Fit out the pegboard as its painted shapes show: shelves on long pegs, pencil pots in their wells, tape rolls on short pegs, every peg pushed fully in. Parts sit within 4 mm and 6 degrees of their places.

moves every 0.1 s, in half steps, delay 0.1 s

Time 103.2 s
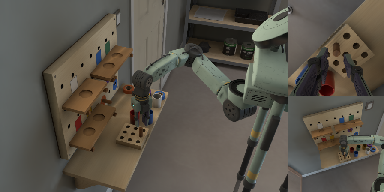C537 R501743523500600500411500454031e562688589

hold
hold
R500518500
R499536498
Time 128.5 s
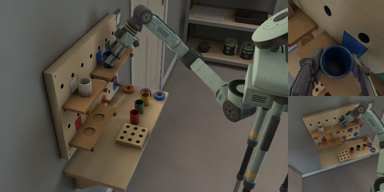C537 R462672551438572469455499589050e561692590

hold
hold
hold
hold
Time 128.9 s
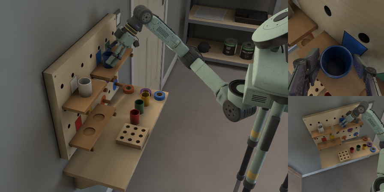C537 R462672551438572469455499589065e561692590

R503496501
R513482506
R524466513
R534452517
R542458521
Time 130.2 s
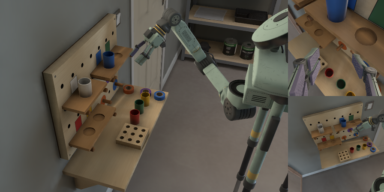C537 R496682568435568468455499589065e588712604

R552614560497498503500
R541618560497498503500
R534624562497500503500e562612471
R528624560496500501500e557604464
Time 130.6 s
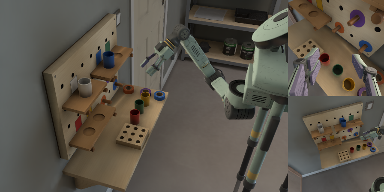C537 R508705581432565466454499589065e604738603

R526626559496500501500e550600456
R520624554499500503500e538590452
R514624550e530582448
R511612541500500500500e521568452
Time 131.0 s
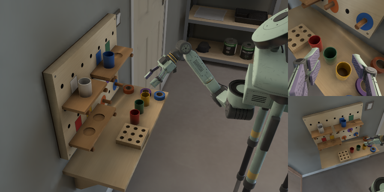C537 R513731593430562464454500589065e614759594

R505586526498500501500e512546464
R501552515
R498524507
R499506503
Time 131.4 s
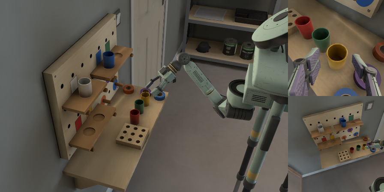C537 R514749599430561463454500589065e617770586

hold
hold
hold
R487514494
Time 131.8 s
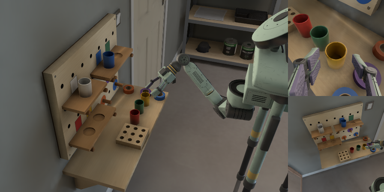C537 R514751599430561464454500589065e617770586

R476528487
R465542481
R463544481
R469538486
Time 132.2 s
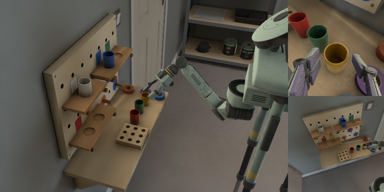C537 R511754598430561464454500589065e615773584

R481524490500500500481
R492510496
hold
hold
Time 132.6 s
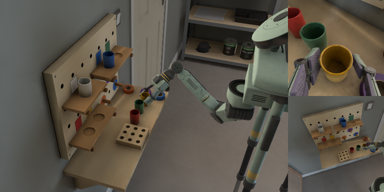C537 R505761595430561464454500589060e613776581

hold
hold
R500496500
R500484500500500500493
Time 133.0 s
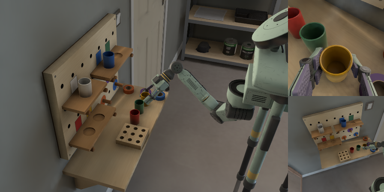C537 R505761595430561464454500589050e613776582

R502466499500500500504
R510440492e502470529
R515416477e502460535
R507400450500502500500
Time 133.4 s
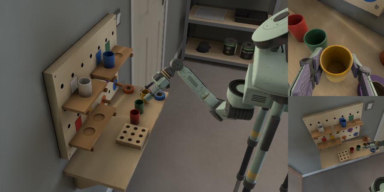C537 R506754594430561464455501589050e613772585

R491400424500506500500
R469410403501512502500
R451420395499514503500e448456528
R439438392499516503500e437452525
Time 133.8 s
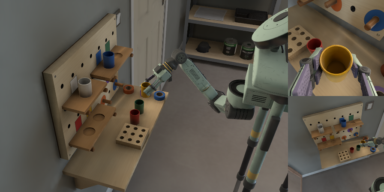C537 R506736583429562467458500591050e608763592

R429444388499516503500e420446521
R427454388499518503500e409444512
R423458388499518503500e397438504
R421468390499518503500e390440491
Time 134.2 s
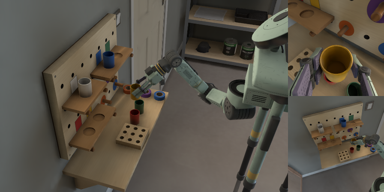C537 R492723560425561475468500595050e592751596

R416472388499518503500e381438478
R411482390499520503500e380442463
R405488398501518504500e384446451
R397496412501514502500e393456441
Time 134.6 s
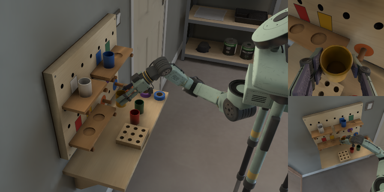C537 R474716534422561486483500599050e568738592

R401500432499510503500e415466444
R420502455499506503500
R447504477501504502500
R475502494
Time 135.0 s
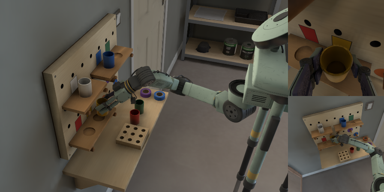C537 R454716518420560493491500600050e550730581

R492502501
hold
hold
hold
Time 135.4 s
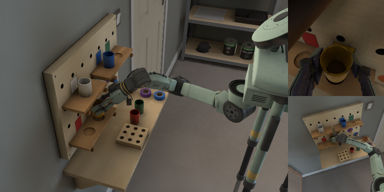C537 R451716517420560494492499600050e548729579

hold
R502514499498500511500
R504528499497500520500
R506532500498500522500
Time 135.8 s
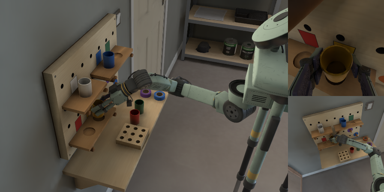C537 R451718517417556493492500600050e549731580

R506524500499500515500
R506514500
R503508501500500496500
R496504501501500485500
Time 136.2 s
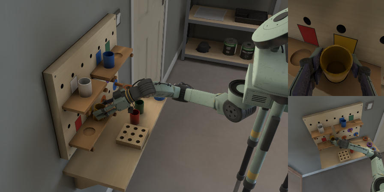C537 R453722517412548493492500600050e554741581

R491508499501500478500
R493508498502500482500
R495506498502500489500
hold
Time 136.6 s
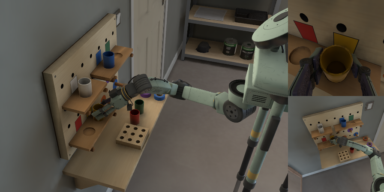C537 R451723517419559493492500600050e550736580

R499504498499500498500
R500504500
hold
R500500500
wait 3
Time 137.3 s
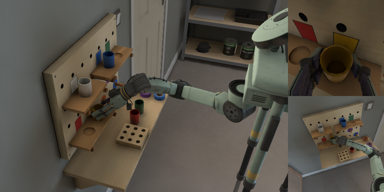C537 R451723517420560493492500600050e550735579

R500500500500500500514
hold
hold
hold
hold
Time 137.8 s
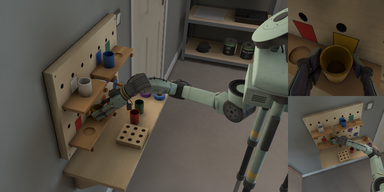C537 R451723517420560493492500600061e550735579

hold
hold
R511492500
R524480502
R539464503
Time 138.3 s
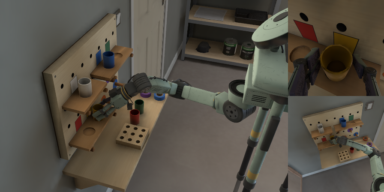C537 R453722517420560493492500600064e550735580

R546456504500502500500
R559472515499516496500
R570500528498534490500e503480509
R585534541497552486500e514470520
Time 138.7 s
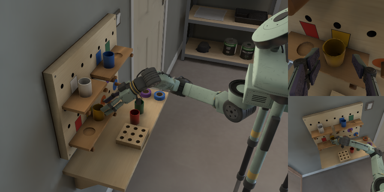C537 R462715519420560496496501600064e551732582

R601558555497566486500e528442536
R601578565498578490500e532420540
R592594571502586493500e521410528
R575602571504586499500e507390506
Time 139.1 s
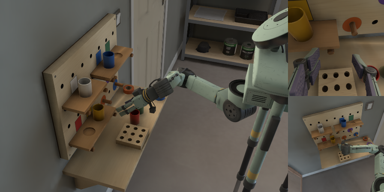C537 R483728531433567534546501589064e556721588

R563604573507586502500e494374489
R548588568508572504500e489398481
R532564552507550506500e485444478
R515536529503526503500e492478490
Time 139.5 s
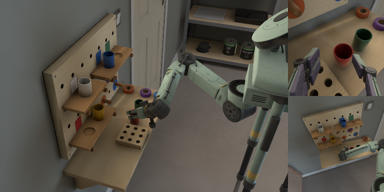C537 R494746544457563565583499556064e556699587

Re497492497
hold
hold
R500502500
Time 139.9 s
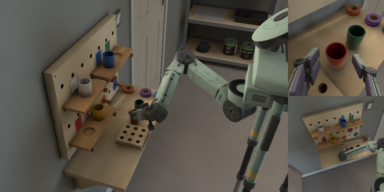C537 R496750548464561570589500546064e555696586

hold
hold
R500502500
hold
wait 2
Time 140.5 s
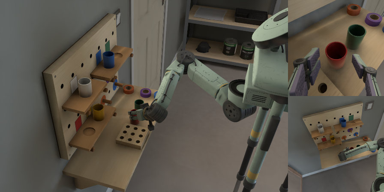C537 R496751548464562570589500546064e555697586

R496514512e507486502
R490530525e511472500
R483542536e513460500
R481544537e508474499
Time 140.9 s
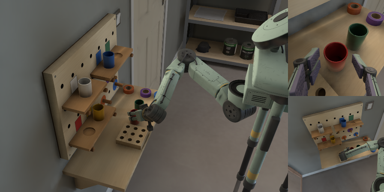C537 R495754550464561570589500546064e556694586

R486536531e504494500
R490524519498500501481e503504503
R495510508
hold
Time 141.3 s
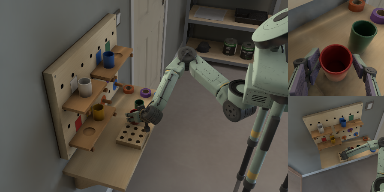C537 R492761556464562570589500545064e557691586

hold
hold
hold
R502498499
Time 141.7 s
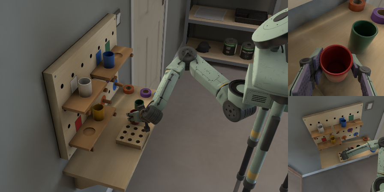C537 R492762557464562570589500546050e557691586

R502484499500500500494
R499466496
R494444483500492500500
R489426464502482499500e510456492
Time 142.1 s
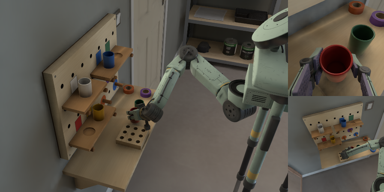C537 R492757556464562570589500546050e558690587

R480414439502474499500e501448480
R471408421501472502500e491450469
R464414409501472502500e480458463
R458418403501472502500e471464457
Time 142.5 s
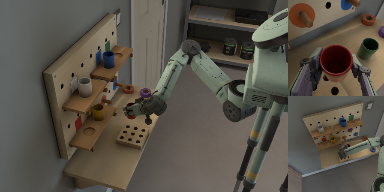C537 R487739543451561562579500561050e558680583

R452422398500470500500e468470452
R448430400500470500500e464484454
R439438399501470502500e453512458
R431444400501468502500
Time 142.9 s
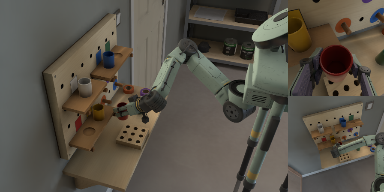C537 R477723521439561551564500577050e552674573

R420454404501466502500
R409460408501464504500e452530456
R397482423501466502500e455542463
R395500441501468502500
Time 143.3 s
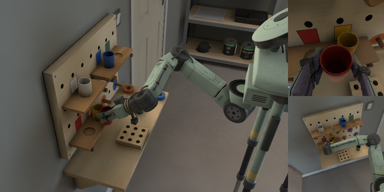C537 R460714501429561535544500590050e541678563

R417512465500476504500
R444516480499486503500
R468512495
R489506500501498502500
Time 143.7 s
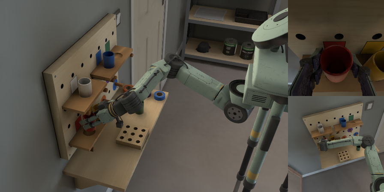C537 R445716494424560525532500595050e535685558

hold
hold
hold
hold
R497514499496500489500
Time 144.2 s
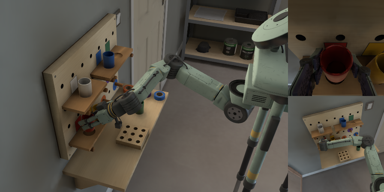C537 R444716494424560525531500595050e535686558

R496526500492500479500
R494530500492500479500e493510494
R494524502494500485500
R496512501498500494500
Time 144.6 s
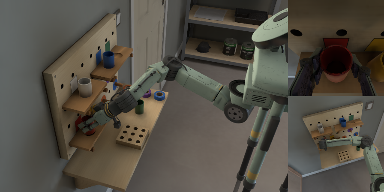C537 R443720494430567523531500595050e534687556

R498506501499500503500
R502506499503500514500
R506508498508500521500
R506508498506500517500
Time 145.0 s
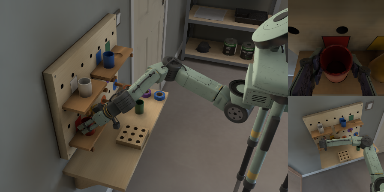C537 R442722494430568522531501595050e534688557

R504508499503500509500
hold
hold
R500506500500500500500
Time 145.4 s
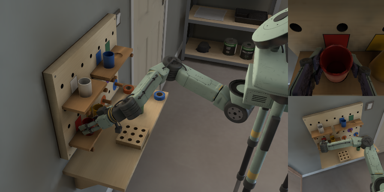C537 R443723494424560524531501595050e534689558

hold
hold
R500500500
hold
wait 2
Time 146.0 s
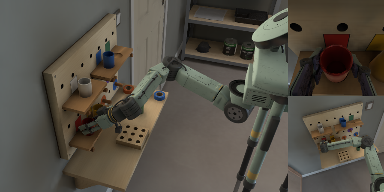C537 R444723494424560524531501595050e534689558

R500500500500500500514
hold
hold
hold
hold
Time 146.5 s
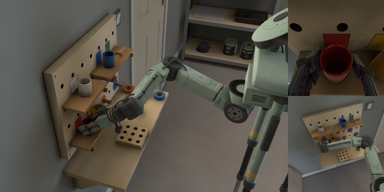C537 R444723494424560524531501595062e534689558

R510492498
R523480494
R536466489
R546456485
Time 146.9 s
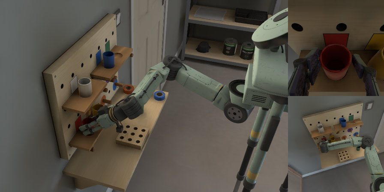C537 R446721493424560524531501595064e535688558

R553464504499502498500e519474517
R557478528499502496500e530478536
R566494559498500494500e547490564
R581502581500500494500e563500585
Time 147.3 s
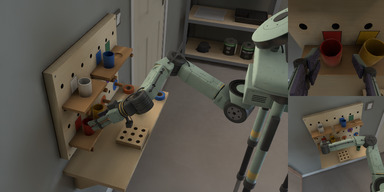C537 R456714494424561524531501595064e539683562

R586510596499500492500e578508595
R584520601499500492500e586520596
R575532607498500490500e594532593
R570540609497502491500e602536586
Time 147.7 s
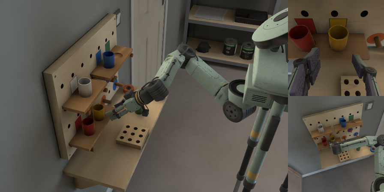C537 R474716512427564523530500595064e554685581

R564548611497502491500e611542581
R560552610499500492500e615550571
R555558610499500492500e620556560
R552560607499500492500e622554547
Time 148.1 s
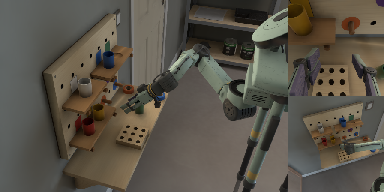C537 R487725535431569522530500595064e577694598

R551562605497502492500e624554535
R550562607497502492500
R546560602497500492500
R545562600500500494500e614552503
